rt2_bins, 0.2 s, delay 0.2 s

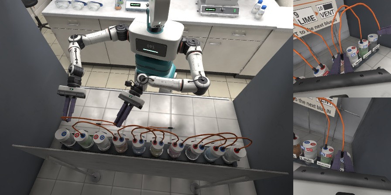R 719 -256 201, 91 23 -34, 30 -94 17, 11. L 657 -2 200, 91 -19 -37, -25 -96 -13, 11. Base. Camera 903 232 907, -52 -18 -83, -33 94 1

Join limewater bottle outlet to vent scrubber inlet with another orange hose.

0 139 127 130 141 119 116 254 146 105 130 117 117 137 254 128 128 128
